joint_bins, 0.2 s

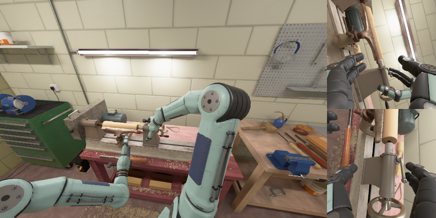R joints 61 -1 36 123 -15 15 21, 553 -475 252, 62 -9 -78, 50 -72 48, 130, tips 0 -77 177, 15 75 178, -15 76 177. L joints -21 68 26 118 142 103 -82, 569 -289 236, 77 -62 15, -22 -4 98, 90, tips 0 57 177, 15 -56 178, -15 -55 178. Torso joints 521. Camera 32 -67 794, 59 -65 -49, -74 -67 0

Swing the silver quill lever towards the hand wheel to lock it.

127 126 128 130 131 127 126 216 128 128 128 128 128 128 128 128 128 128 128 128 128 128 128 128 151 128 128 128 128 128 128 128 128 128 128
